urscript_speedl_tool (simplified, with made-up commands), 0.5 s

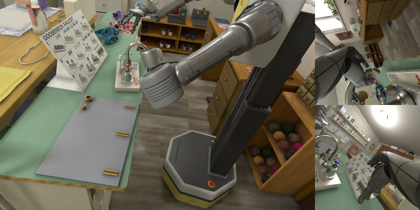R -129 448 1213, -40 79 -47, -52 -62 -60, 104, tips 9 -10 133, 25 112 135, 6 113 135, -11 113 131. L 5 503 963, -52 46 72, -81 0 -58, 22, tips 14 -24 134, 16 -77 135, 7 -46 80, -11 -44 71. Base. Camera 1479, 8 66 75, 99 -12 0

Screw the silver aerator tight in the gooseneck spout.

right: speedl(in_tool([-0.001, -0.001, 0.001, 0.00, 0.00, 0.00]), a=5)
right: rq_move(0)
right: set_thumb([0.000, 0.000, 0.000])
right: set_index([0.000, 0.000, 0.000])
right: set_middle([0.000, 0.000, 0.000])
right: set_ring([0.000, 0.000, 0.000])
left: speedl(in_tool([0.001, 0.006, -0.003, 1.15, 0.01, 0.60]), a=5)
left: rq_move(202)
left: set_thumb([0.000, 0.000, 0.000])
left: set_index([0.000, 0.000, 0.000])
left: set_middle([0.000, 0.000, 0.000])
left: set_ring([0.000, 0.000, 0.000])
set_base([0.000, 0.000, 0.000])
